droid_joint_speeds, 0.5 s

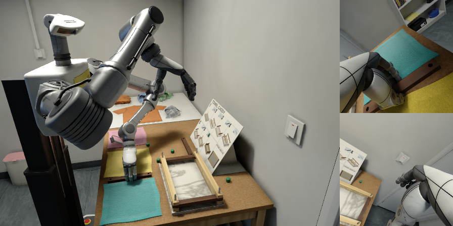R joints 73 78 -28 118 -96 100 -126, 499 -260 515, 0 0 -100, 100 0 0, 104, tips 9 -10 133, 25 112 135, 7 113 135, -11 113 131. L joints 64 31 -123 128 -5 -46 71, 280 -34 20, 0 0 -100, -14 99 0, 28, tips 15 -29 134, 25 -73 136, 6 -73 136, -11 -73 131. Torso joints 785. Base. Camera 465 -1010 771, 3 92 -39, 100 -4 -2

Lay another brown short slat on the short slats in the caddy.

[0.00, 0.00, 0.00, 0.00, 0.00, 0.00, 0.00, 0.00, 0.000, 0.000, 0.000, 0.000, 0.000, 0.000, 0.000, 0.000, 0.000, 0.000, 0.000, 0.000, 0.00, 0.00, 0.00, 0.00, 0.00, 0.00, 0.00, 0.95, 0.002, -0.036, -0.012, -0.003, 0.021, -0.007, 0.000, 0.012, -0.005, 0.000, 0.006, 0.000, 0.000, 0.000, 0.000, 0.000]
